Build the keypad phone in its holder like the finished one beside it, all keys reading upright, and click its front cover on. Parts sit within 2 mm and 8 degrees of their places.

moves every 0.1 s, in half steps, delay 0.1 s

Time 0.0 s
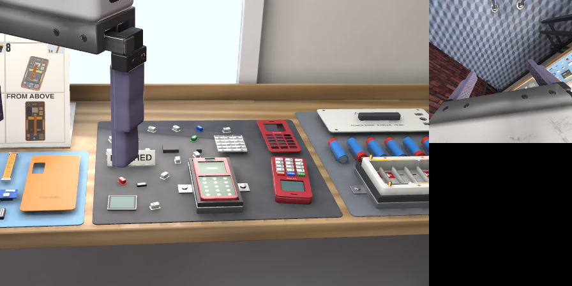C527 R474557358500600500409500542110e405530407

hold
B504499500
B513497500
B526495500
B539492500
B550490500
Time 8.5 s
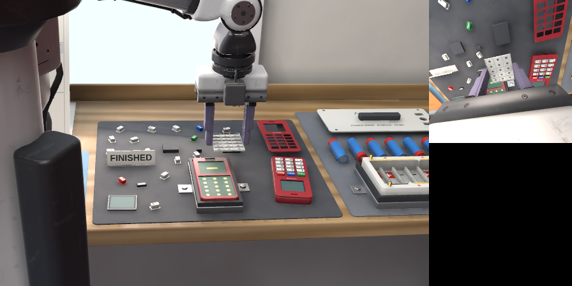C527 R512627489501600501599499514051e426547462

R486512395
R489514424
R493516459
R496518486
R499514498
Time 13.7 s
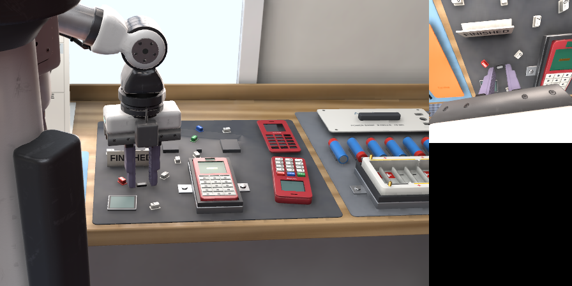C527 R479637475501600500596499528024e399547448

R500500500
hold
R500500500500498500489
hold
R500500500500500500500
hold
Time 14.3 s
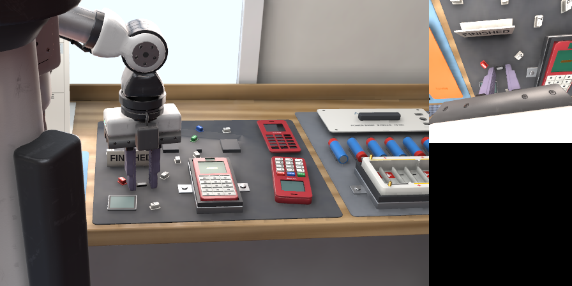C527 R479638475501600500596499529017e399547448

hold
hold
R500476500
R508454503
R537448519500506500500
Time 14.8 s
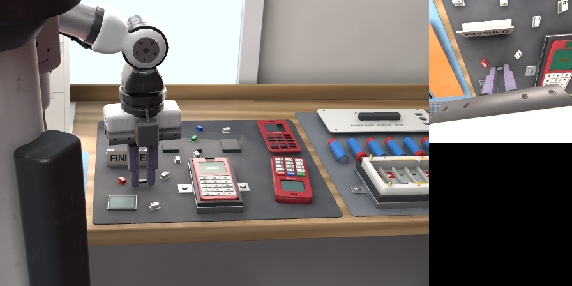C527 R479634475501600500596500529016e399546447

R568458536500510500500
R593478549500514500500
R599496553500516500500
R590508546500514500500
R570514535500512500500
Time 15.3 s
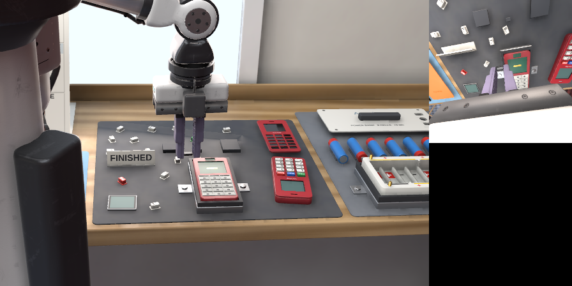C527 R501628486501600499598500517016e418547459

R539518520
R514518507
R501512502
hold
hold
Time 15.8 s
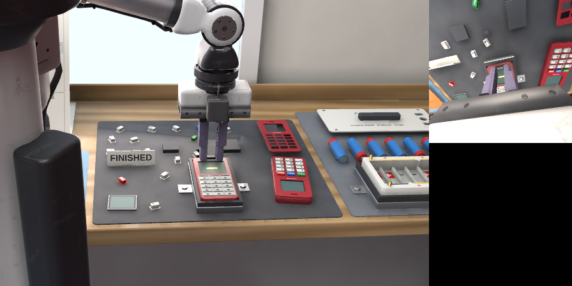C527 R506631489501600499599499514016e423550461

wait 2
R497500499
hold
R498502501
R500504500
hold
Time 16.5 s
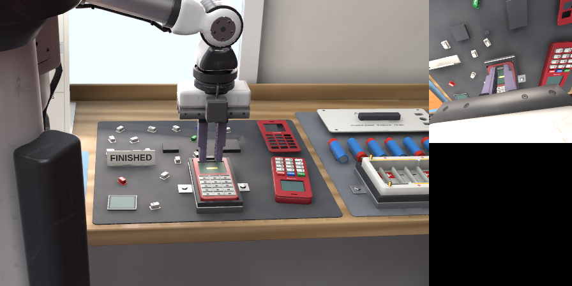C527 R506632489501600499599499515016e423550461

R500502500
R500502500
hold
hold
R500500500500500500509
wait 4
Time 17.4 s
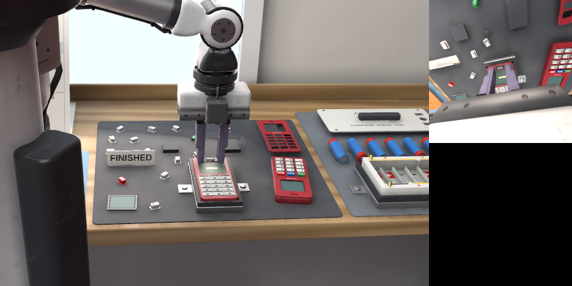C527 R506632489501600499599499515025e423550461

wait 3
R500488500500500500528
R494478496
R473474477500502500500
R446478456
R420486436500504500500
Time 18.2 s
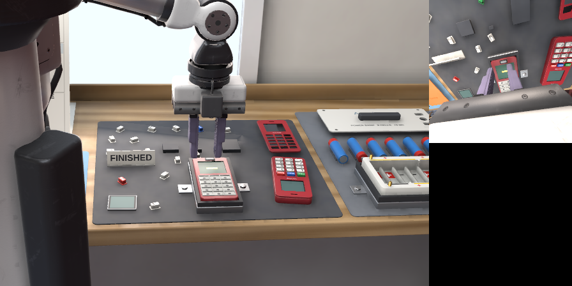C527 R500627484501600500599499514043e417546458

R407496425500504500500e406482442
R400508419500506500500e404490434
R403522420
R420538434498504501500
R445548452
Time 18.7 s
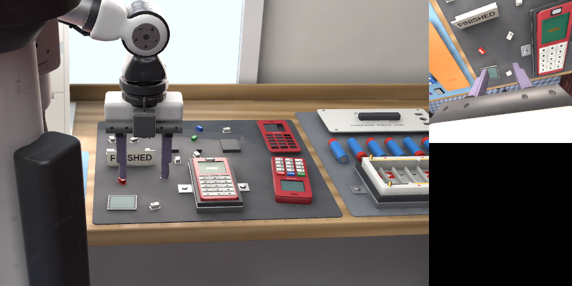C527 R478630466501600500599499510053e397543445

R472542475498502501500
R490528491
R497514499
hold
hold
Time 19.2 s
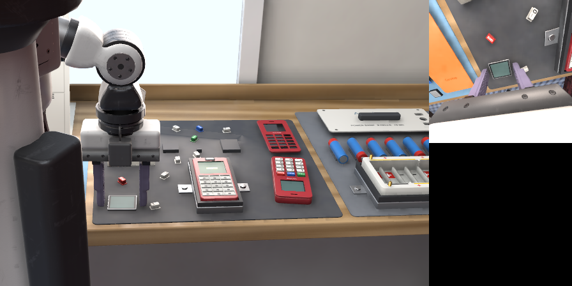C527 R473637462500600499600500509053e391546440

hold
R500500500500500500487
hold
hold
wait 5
R501476502
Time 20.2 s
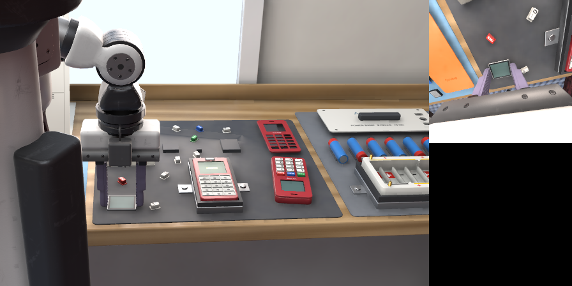C527 R473637462501600499600500509042e391546440

R506454504
R529446518
R556456535500498500500
R582474554500496500500
R597490563500496500500
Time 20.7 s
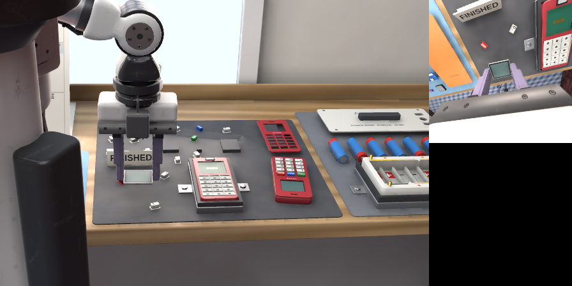C527 R483627469500600500599500510042e399542446

R602502565500496500500
R598508562500494500500
R581512552
R560514538
R530518520
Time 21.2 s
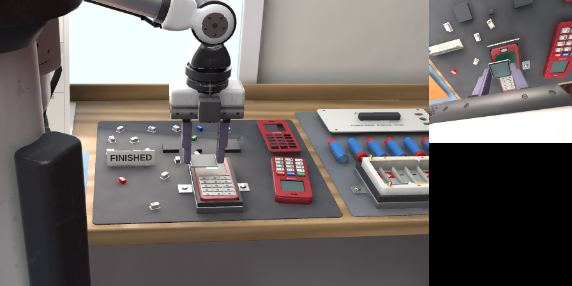C527 R505629483500600499599500513042e421547460

R509518507
R498512501
hold
R500500500
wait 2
R500502500500498500500
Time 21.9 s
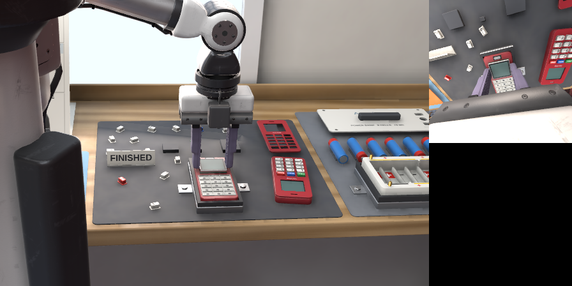C527 R507631483501600499599499513042e423548461

R500504500
R500504500
hold
R500502500
hold
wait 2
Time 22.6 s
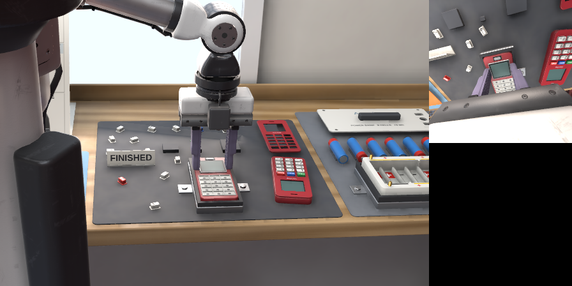C527 R507632483501600499599500514042e423549461

hold
R500500500500500500510
hold
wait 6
R501488502500500500468
R501478506500502500500
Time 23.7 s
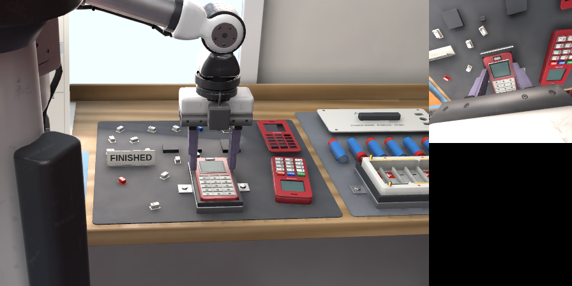C527 R507632483501600499599500514052e423549461

R503474527500508500500
R504480555500518500500
R510488589500528500500
R513496612500536500500
R512500623500538500500
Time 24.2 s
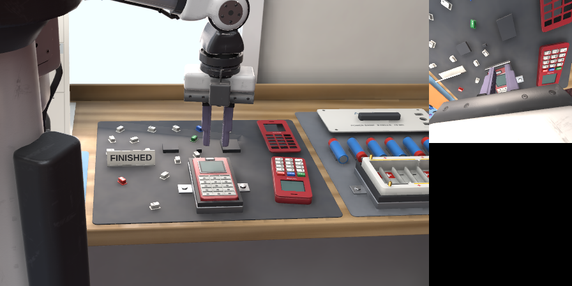C527 R509627501501600499600499495020e428551463

R512502625502540499500
R512510625502540499500
R511520617502538499500
R509536592503530501500
R507544562503520501500
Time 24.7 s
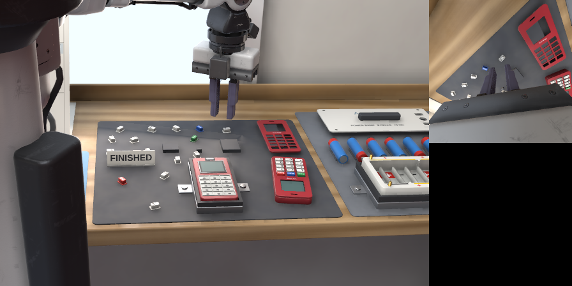C527 R512629528501600498594498465020e443559468

R503540532
R498528512502504499500
R499514503
hold
hold
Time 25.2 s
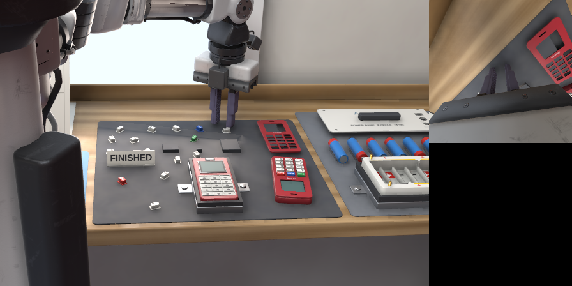C527 R512637534501600499591498459020e451566469

hold
R497478499
R489458496500504500500
R452456484500522500500
R414476472500540500500
R394510467500548500500
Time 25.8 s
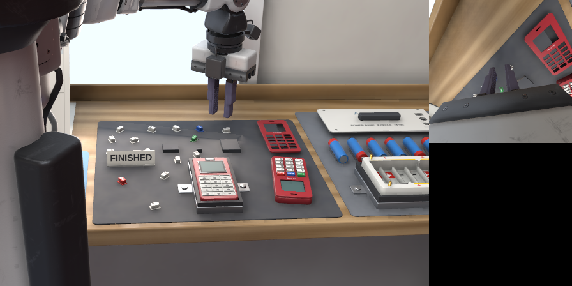C527 R509631533501600499588499453020e446562468

R406534468500544500500
R443540479498526501500
R480528493498510501500
R497516499
hold
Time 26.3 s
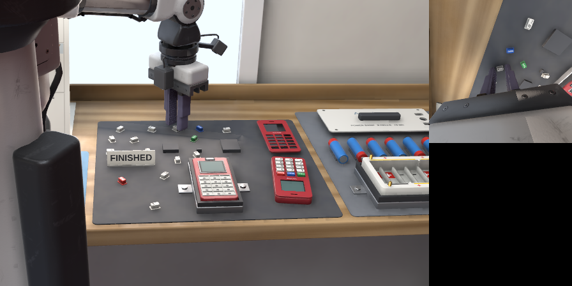C527 R490636527501600499571499430020e426563465

hold
hold
R502500499500500500489
hold
R500500500
hold
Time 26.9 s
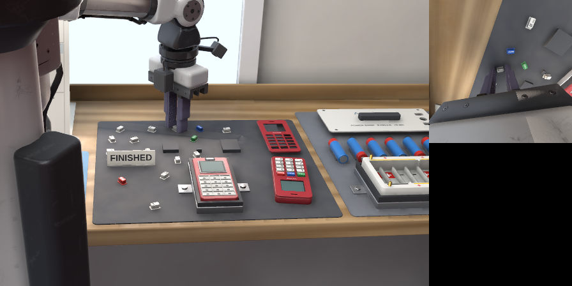C527 R490637527501600499571499430012e426563465

hold
hold
R500472500
R500444496500498500500
R507434475502490499500
R513448449500478500500
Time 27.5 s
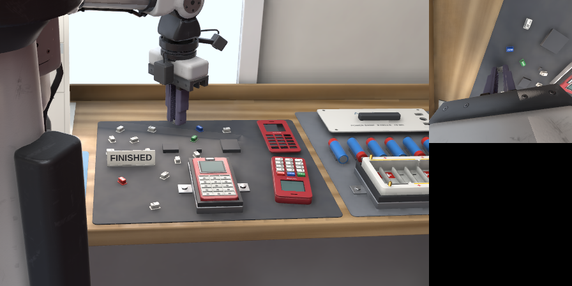C527 R490631527501600499572499430012e426560464

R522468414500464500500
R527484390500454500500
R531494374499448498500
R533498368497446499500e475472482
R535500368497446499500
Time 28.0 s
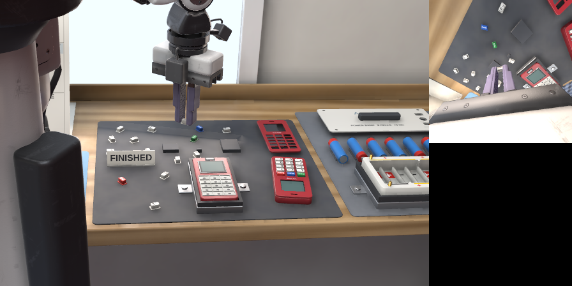C527 R495623504501600501590499457012e418550459

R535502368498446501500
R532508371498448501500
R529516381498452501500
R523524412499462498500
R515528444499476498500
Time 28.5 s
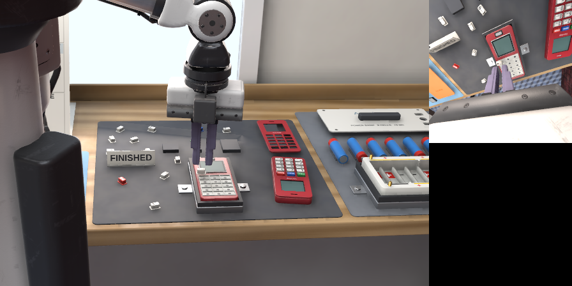C527 R503625471500600500600500502009e417542457

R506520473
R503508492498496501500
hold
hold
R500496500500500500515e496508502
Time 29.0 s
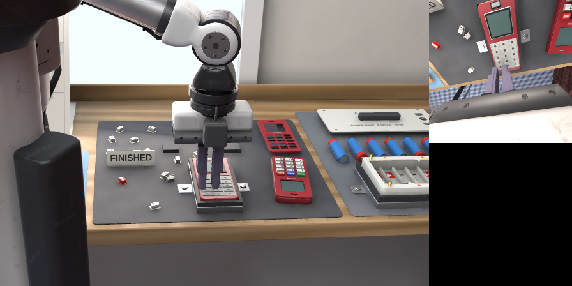C527 R505629463500600500599500514009e419542458

R500494500e493516503
R500492500e493520503
R500492500e494518502
R500496500500504500500e494510501
R499498503500510500500e496506500
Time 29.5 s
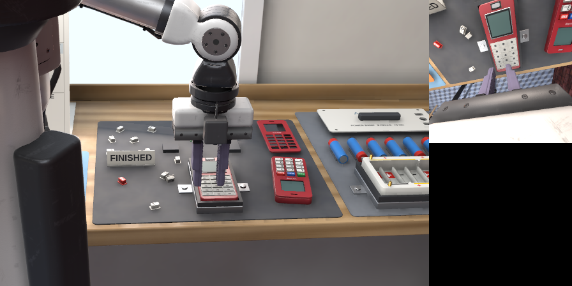C527 R505627463500600500599500514024e418545458

R495498504500522500500
R492498508500532500500
R491500510500544500500
R490502513500554500500
R488502514500564500500
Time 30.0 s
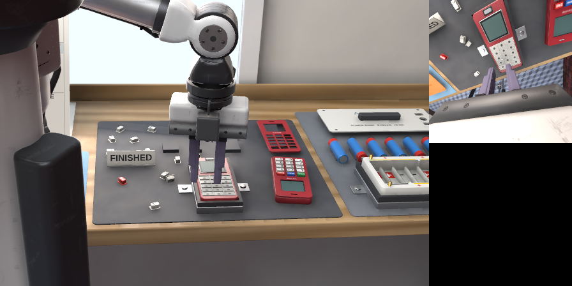C527 R504627465500600500600500491024e416547458

R485500515500570500500
R485500515500574500500
R486500517500576500500
R486500517500578500500
R486500517500576500500
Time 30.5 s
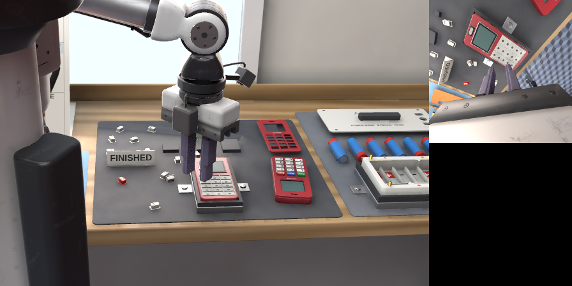C527 R500627469500600500576499434024e412550457

R486500517500576500500
R486500517500576500500
R485500515500576500500
R485500515500576500500
R484500518500576500500
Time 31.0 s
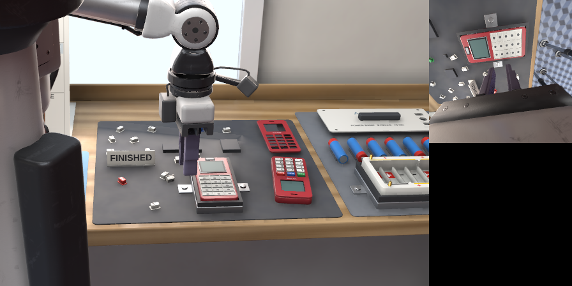C527 R497627473500600500517499401024e409553456

R486500517500576500500
R486500517500576500500
R486500517500576500500
R487500514500570500500
R488500512500562500500
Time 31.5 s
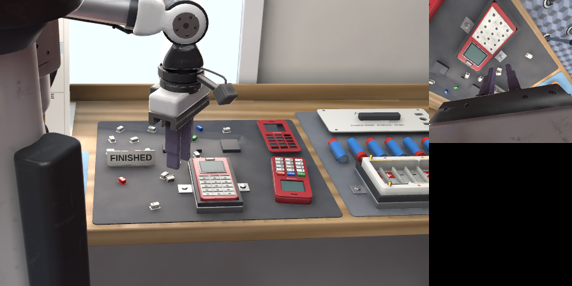C527 R493627477500600499451500413024e406556455

R491500510500550500500
R493500509500538500500
R496500506500526500500
R497502503500516500500
R498506501
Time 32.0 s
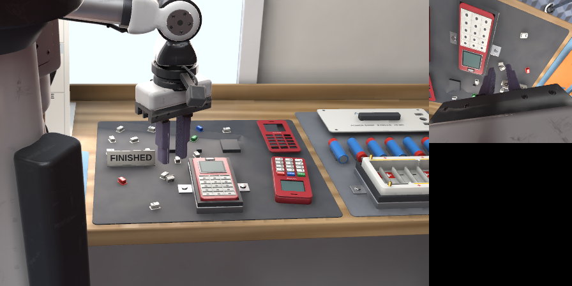C527 R490627480500600500419500441024e404557454

R498512501500502500500e498512501
R500518500e496518502
R500518500
R500514500
R500512500
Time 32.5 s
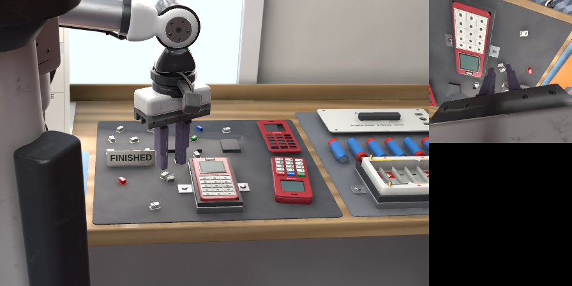C527 R490630480500600500418500443024e404560454

hold
hold
hold
R502502495500510500500
R503506492500518500500
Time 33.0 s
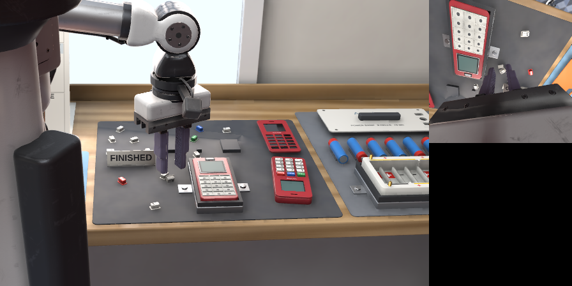C527 R490632480500600500418500443024e404561454

R504514494500514500500
R501520497
R500520500
R500518500
R500514500
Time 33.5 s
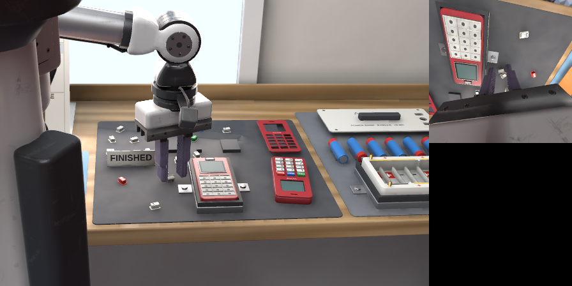C527 R491635479500600499413500450024e405562455

R500508500
R500504500
hold
R500500500
hold
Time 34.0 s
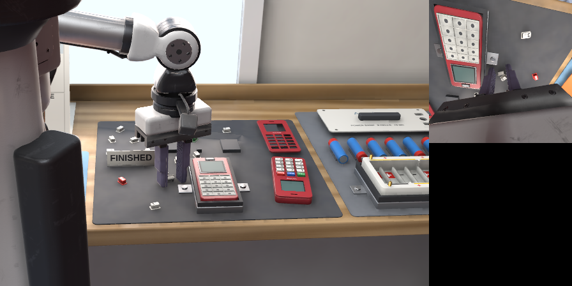C527 R491637479500600500413500450024e405564455

R500500500502500499488
R500500500
hold
hold
hold
hold
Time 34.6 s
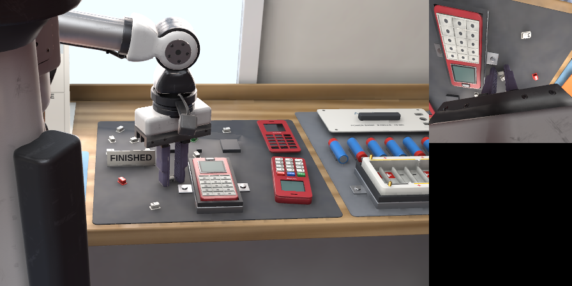C527 R491637479501600500414501450015e404563455

hold
hold
R500480500
R500460500
R500450500
R503454501497500499500
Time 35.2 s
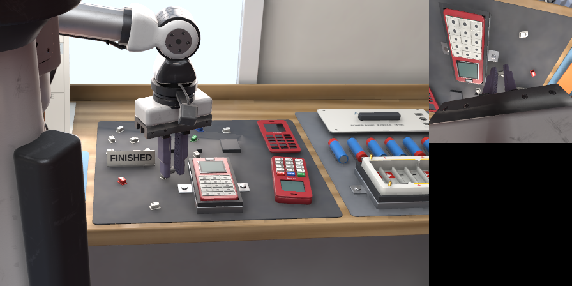C527 R491632479501600500413501450015e404561455

R511466504492500497500
R522480510483500492500
R539494520471500484500
R558500528459500476500
R568504532451500471500
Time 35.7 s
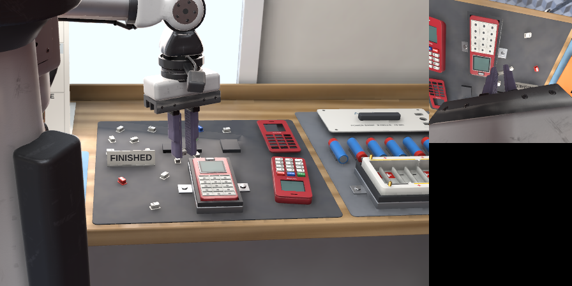C527 R498626483511597481413500450015e409565458

R571504533448500470500
R571502535448500470500
R571502535450500469500
R571502533451500471500
R565502531454500474500
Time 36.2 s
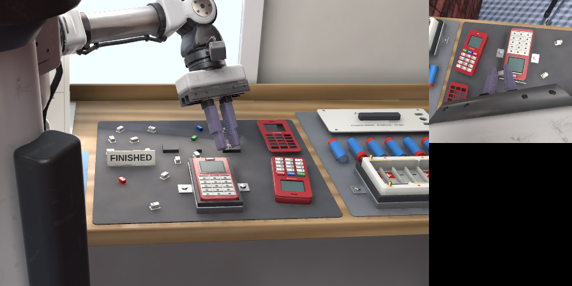C527 R515626491533575443413500450015e425580464

R549500523465498480500
R530506515479498487500
R512522508491498493500
R505542502
R501542502
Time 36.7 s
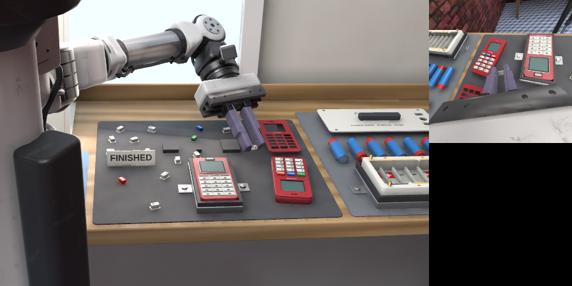C527 R524629495542555428413501450015e445589466

R500528500
R498514501
R498510501
hold
hold
